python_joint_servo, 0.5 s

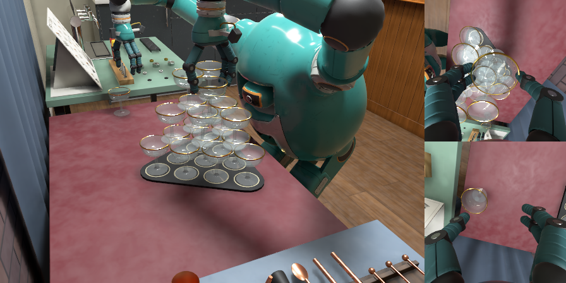R joints 121 113 -76 118 110 -95 -68, 406 -397 921, 0 1 -100, -21 98 1, 91, tips 0 -55 146, 12 54 147, -12 54 147. L joints 148 71 -77 115 -55 98 87, 394 124 1019, 0 0 -100, 99 12 0, 71, tips 0 45 145, 12 -43 147, -12 -43 147. Torso joints 327. Base. Camera 803 760 1290, -48 -73 -49, -84 54 1
right.servo_j([2.109, 1.969, -1.322, 2.057, 1.924, -1.655, -1.187])
right.gripper.move(0.091)
right.move_thumb(0.000, -0.055, 0.146)
right.move_index(0.012, 0.054, 0.147)
right.move_middle(-0.012, 0.054, 0.147)
left.servo_j([2.577, 1.231, -1.347, 2.013, -0.967, 1.714, 1.522])
left.gripper.move(0.071)
left.move_thumb(0.000, 0.045, 0.145)
left.move_index(0.012, -0.043, 0.147)
left.move_middle(-0.012, -0.043, 0.147)
torso.move(0.327)
base.move(0.000, 0.000, 0.000)

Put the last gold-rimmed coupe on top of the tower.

right.servo_j([1.949, 1.999, -1.435, 1.940, 1.830, -1.449, -1.365])
right.gripper.move(0.092)
right.move_thumb(0.000, -0.056, 0.145)
right.move_index(0.012, 0.054, 0.146)
right.move_middle(-0.012, 0.054, 0.146)
left.servo_j([2.694, 1.092, -1.280, 2.076, -0.824, 1.671, 1.769])
left.gripper.move(0.056)
left.move_thumb(0.000, 0.037, 0.145)
left.move_index(0.012, -0.037, 0.146)
left.move_middle(-0.012, -0.036, 0.146)
